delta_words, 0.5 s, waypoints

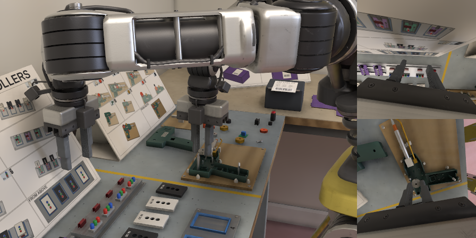R 53 436 933, 0 100 0, 89 0 -45, 20. L -212 395 803, 0 100 0, 49 0 87, 52. Base. Camera 495, 0 36 93, 100 1 0

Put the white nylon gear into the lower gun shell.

R right 1 down 16 away 1 tipaway 0 close 6 L right 0 B500500500
